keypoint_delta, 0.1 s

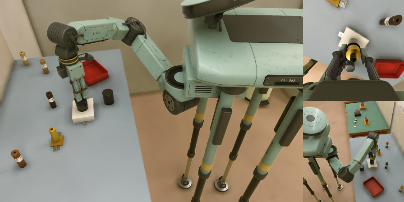R -279 653 709, 0 100 0, -66 0 75, 36. Base. Camera 767, 0 70 71, 100 0 0

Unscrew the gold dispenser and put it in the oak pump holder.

R500495500508500491492500509 B500500500
